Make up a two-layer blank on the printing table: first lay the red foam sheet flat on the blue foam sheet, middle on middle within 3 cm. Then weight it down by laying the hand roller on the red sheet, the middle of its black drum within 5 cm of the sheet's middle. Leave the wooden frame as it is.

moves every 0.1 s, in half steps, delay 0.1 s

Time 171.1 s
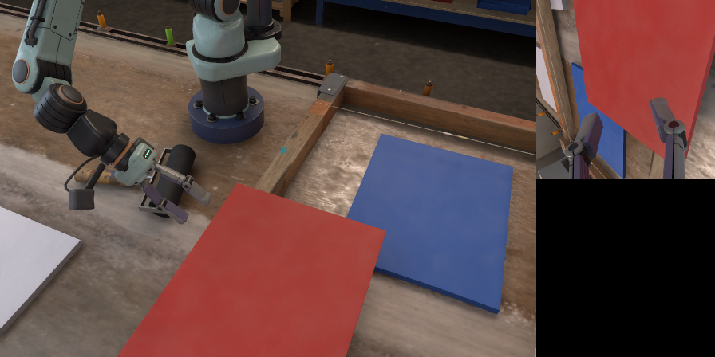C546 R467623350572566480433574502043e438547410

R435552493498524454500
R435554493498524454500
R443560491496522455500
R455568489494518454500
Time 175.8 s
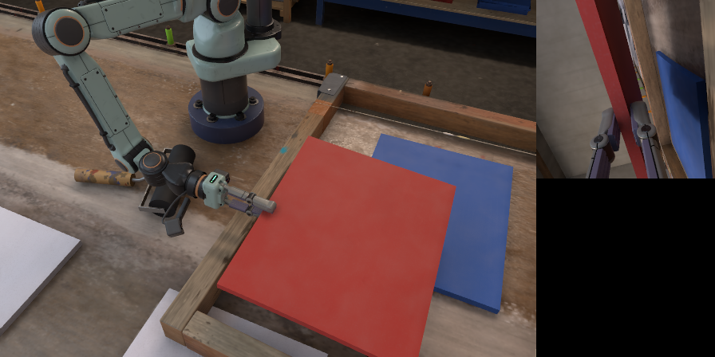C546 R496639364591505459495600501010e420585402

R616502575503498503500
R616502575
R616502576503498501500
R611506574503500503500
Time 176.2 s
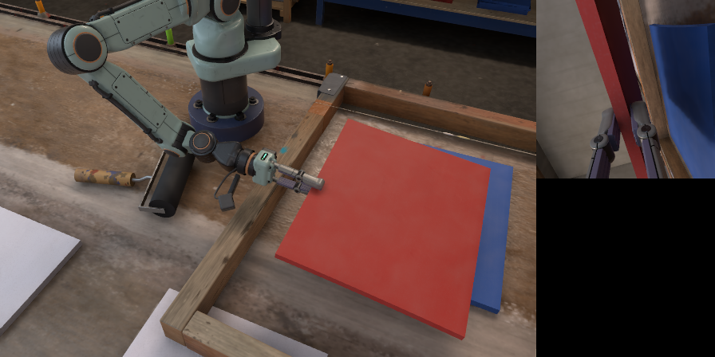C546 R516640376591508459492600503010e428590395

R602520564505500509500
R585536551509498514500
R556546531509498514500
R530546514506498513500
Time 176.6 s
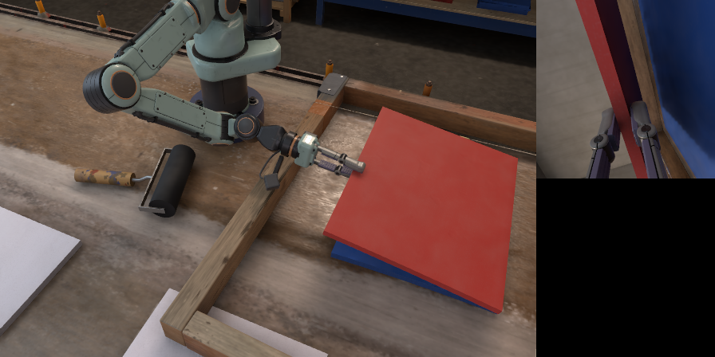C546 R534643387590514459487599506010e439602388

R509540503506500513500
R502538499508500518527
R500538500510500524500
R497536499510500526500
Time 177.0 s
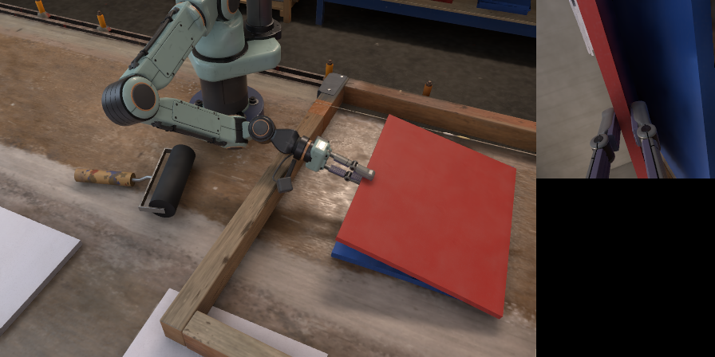C546 R537650389589523460479597510012e445604386

R492524502512500525500
R483516507512500524500
R480516509509500522500
R478524509508500518500
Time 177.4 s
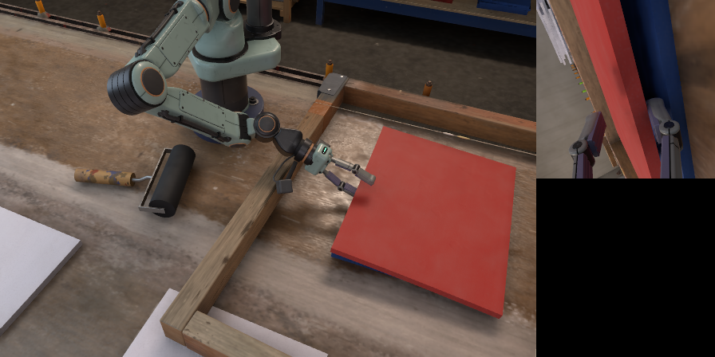C546 R536655390584539463465592516037e450596384

R478522509
R478514511
R484504509
hold
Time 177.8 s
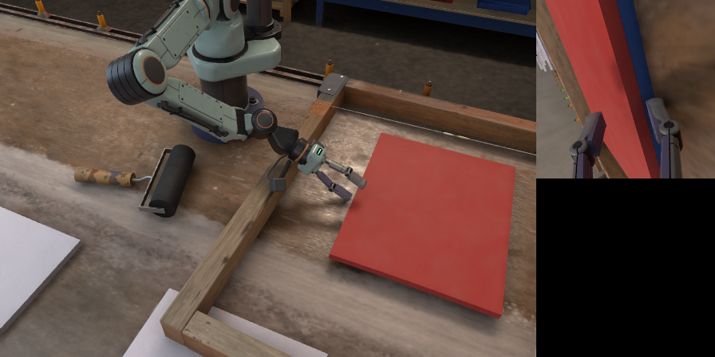C546 R533658391581547464457588519037e450593384

hold
hold
R503458484503502503507
R504418467506504505500
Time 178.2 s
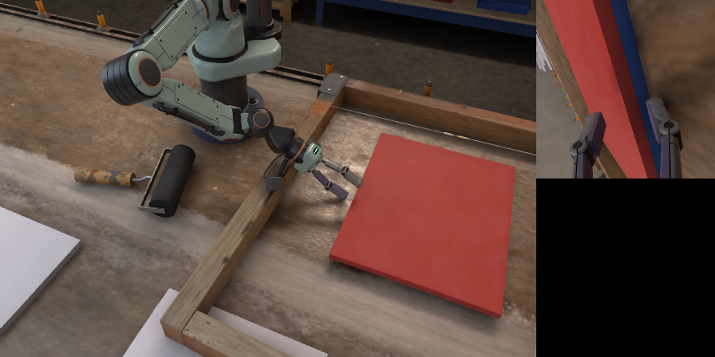C546 R531658392581547464457588519037e448593384

R483398445511510509500
R451410432519516513500
R416434426524522516500e501324590
R393454427526526517500e484362595
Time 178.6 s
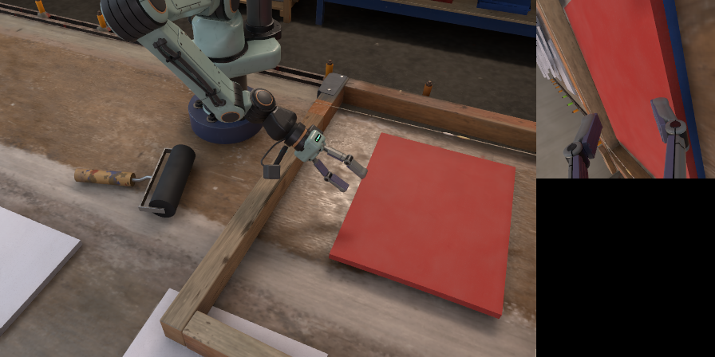C546 R529645385577552464455585526044e454565389

R377468436527528519500e478398589
R370476447529530520500
R366482461529532520500
R367488471531534519500
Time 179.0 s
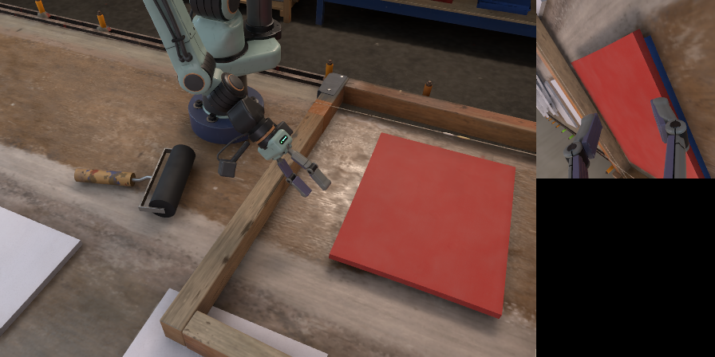C546 R510638374565566462452575546044e452544405

R369494483531534519500
R373498490531534519500
R378500499529534520500
R380502506529534520500
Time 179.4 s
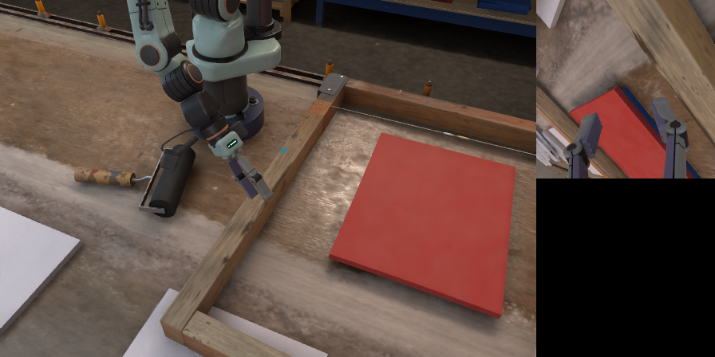C546 R485636370548580464456557569044e451535416

R386502517529534520500
R391502528531536519500
R399504540529536520500
R404504549529536518500
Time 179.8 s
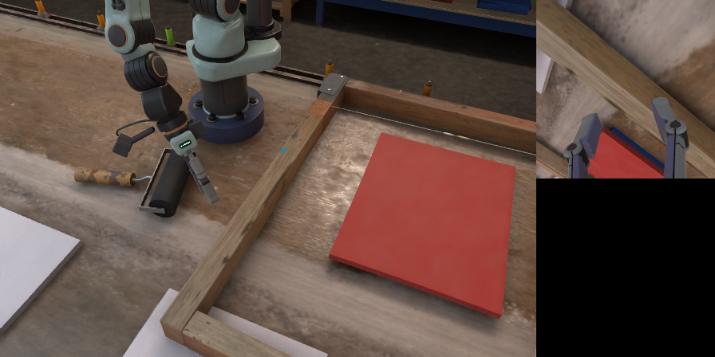C546 R468637372534589470465541584044e451533420

R411504557529536518500
R416504566528538516500
R423506575527538519500
R425508582527538519500
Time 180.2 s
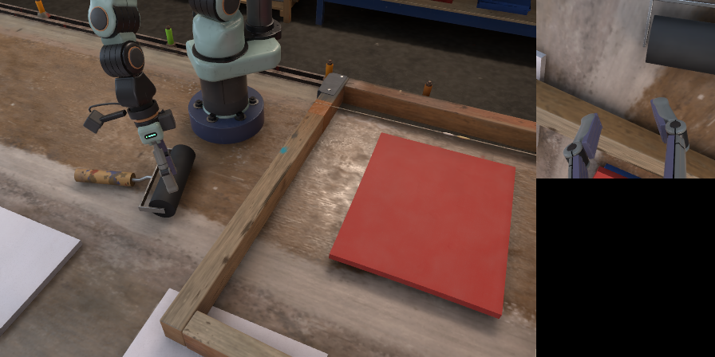C546 R451637383517597482483521596044e452530426

R428510586527538519500
R430516585526538517500
R441546573521532514500
R457572556516524512500e449536459
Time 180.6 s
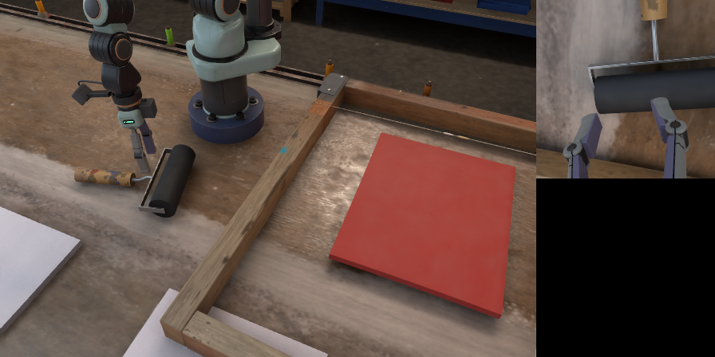C546 R441639395505600493501507600044e452529428

R475566533511514507500e453536458
R488538516
hold
hold
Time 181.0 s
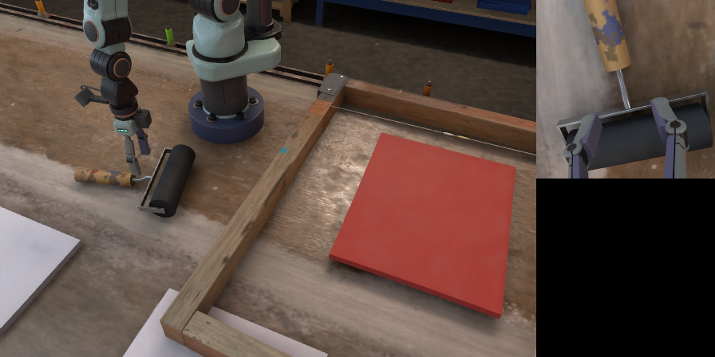C546 R435648402500600500512500599044e445534422

hold
R500524500
R500548500500502500500
R498568501
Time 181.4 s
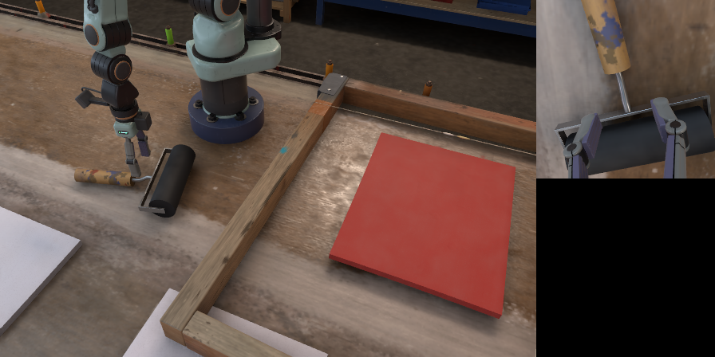C546 R435650402500600500512500599044e445535422

R498568501
R497548499
hold
hold
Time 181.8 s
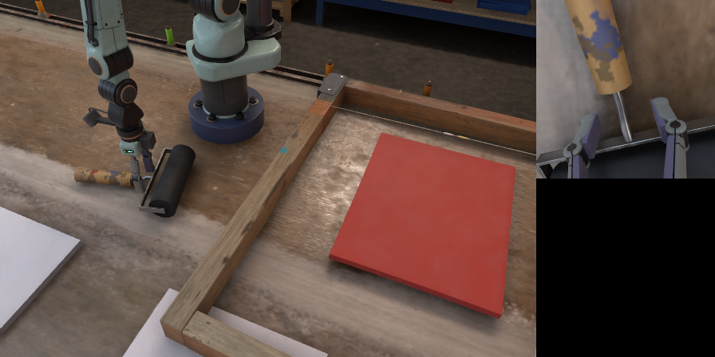C546 R434661402500600500513500599044e439543414

R500500500500500500460
R501500502500500500460
R501500502500500500460
R500500500500500500460
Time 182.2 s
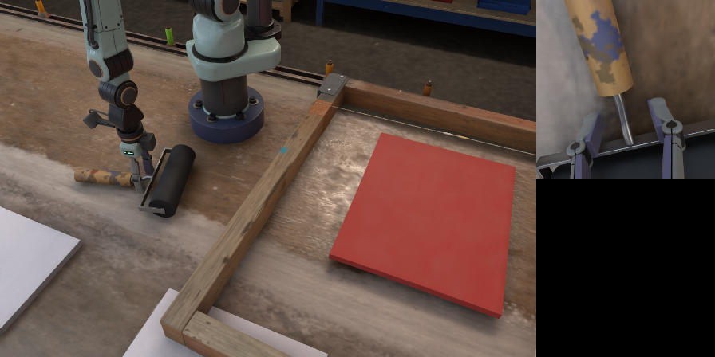C546 R434661402500600500513500599033e438544413

R500500500
hold
R500494500
R500464500
R500428500
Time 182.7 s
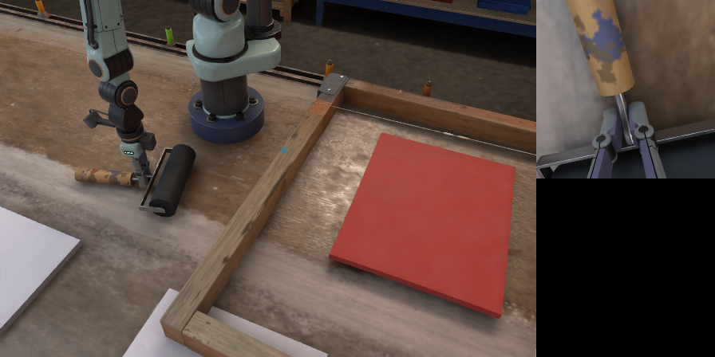C546 R434661402500600500513500599007e438544413

R499398498
R500392500
R500420500
hold
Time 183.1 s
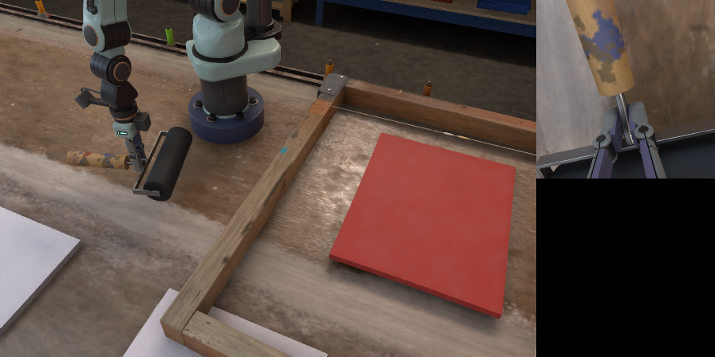C546 R434647402499600500513500599007e446533423

hold
hold
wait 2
R528490464499494498500
R559480429499486498500
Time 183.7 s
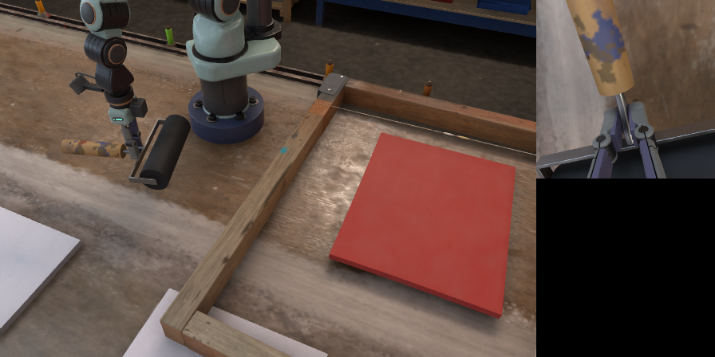C546 R434642402499600500513500599007e450530427

R586474399499478498500
R595474395500476500500
R603478400500478500500
R612480410500478500500
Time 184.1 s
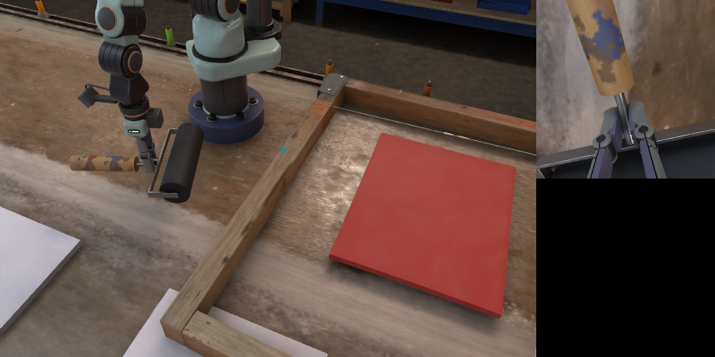C546 R445639389500600500503500600007e455531423

R620484422499480498500
R625488431499478498500
R630492440499480498500
R634494447498480501500e539522458
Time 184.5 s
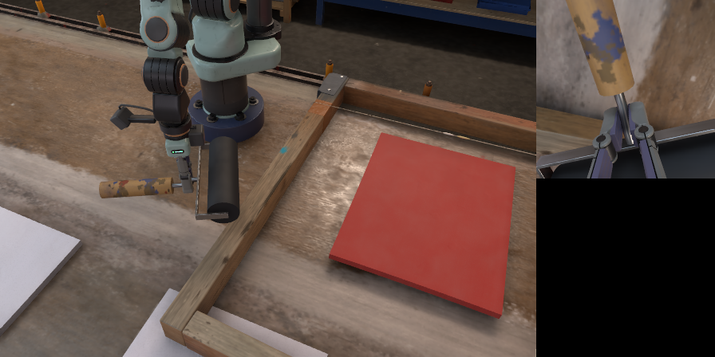C546 R465636375500600501491499600007e461533416

R637496457500482500500e544526459
R640496464499482498500
R641498474499482498500
R643500482499480498500
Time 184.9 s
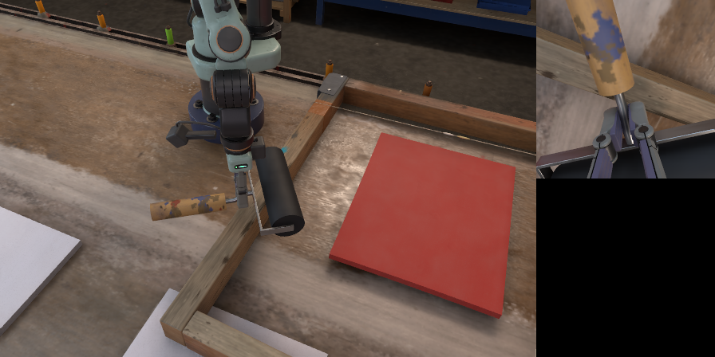C546 R488636367499600500480499598007e469537409

R644502492499480498500
R645502500499480498500
R642502512499482498500
R641502522500482500500
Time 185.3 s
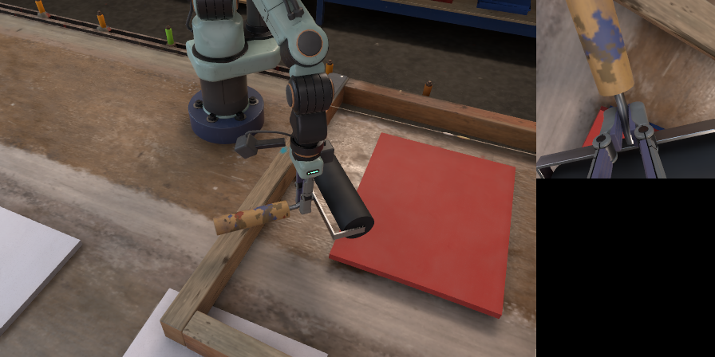C546 R512637364500600500469500595007e480542404

R641502529500482500500
R641504535500482500500
R637510536499482498500
R631522536499484498500
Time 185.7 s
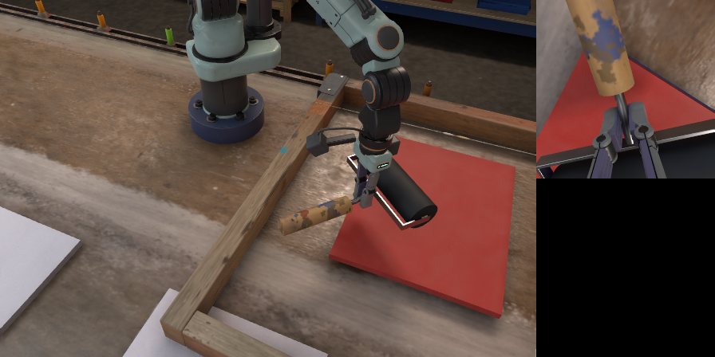C546 R536637368499600500459500591007e494548403

R604550530499486498500
R571576519
R535584510
R513576502500498500530
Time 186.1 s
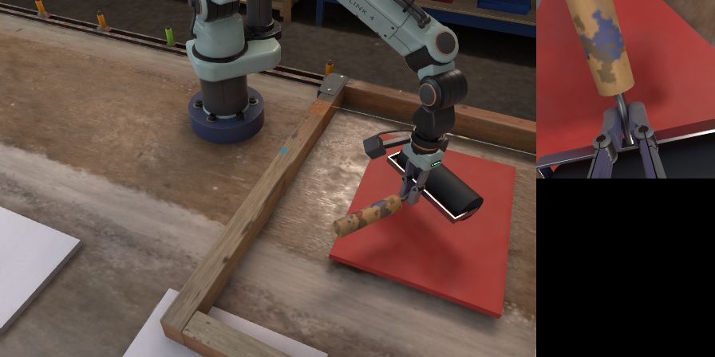C546 R555644374500600500452500588007e508557403

R503548501
hold
hold
hold
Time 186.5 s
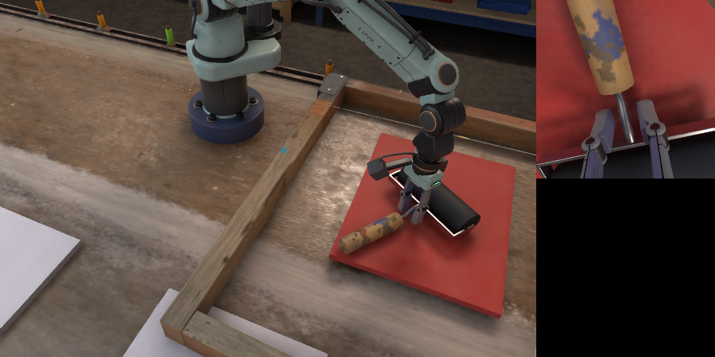C546 R556654374500600500451500587030e511564401

hold
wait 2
R500456500500500500540
R498412501500500500540
R490376509500500500540
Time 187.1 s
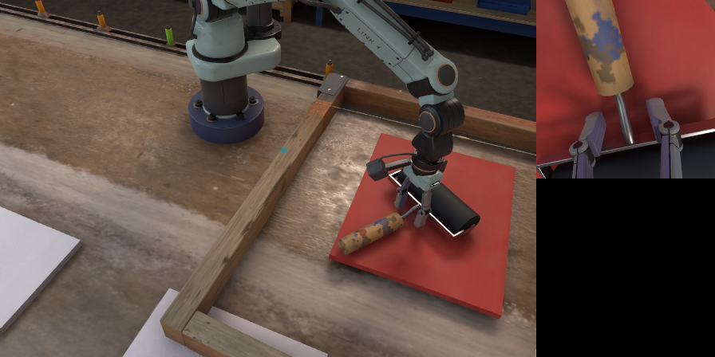C546 R556654374500600500451500587037e511563401

R479370519500500500540
R468374531500500500538
R463382535
R470418526
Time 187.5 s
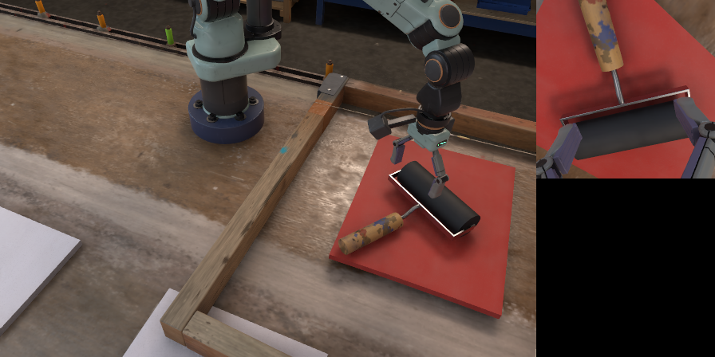C546 R554632377500600499451501587079e505549407

hold
hold
R499498503
hold
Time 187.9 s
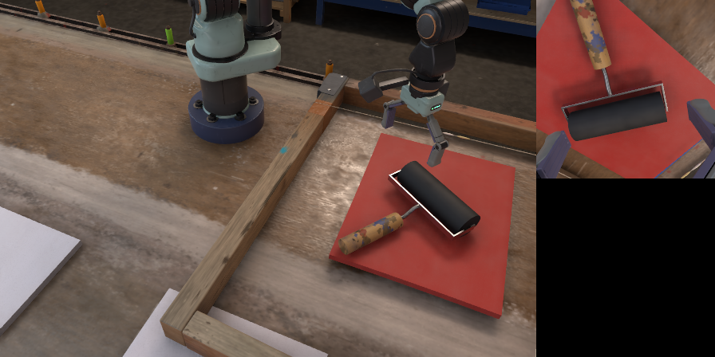C546 R550622380500600499451501587092e499542412

hold
hold
hold
hold
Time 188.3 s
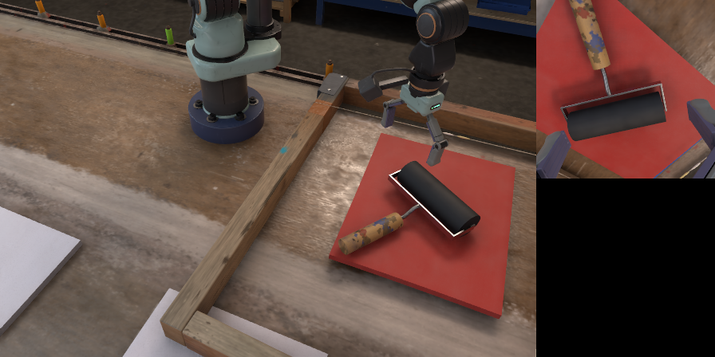C546 R550622380500600500451500587092e499542412

hold
hold
hold
hold
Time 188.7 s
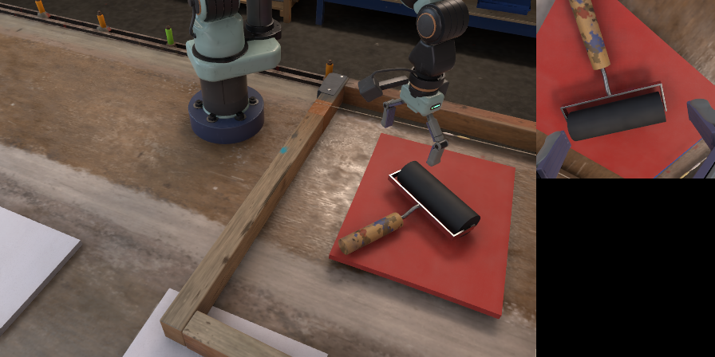C546 R550622380500600500451500587092e499542412

done
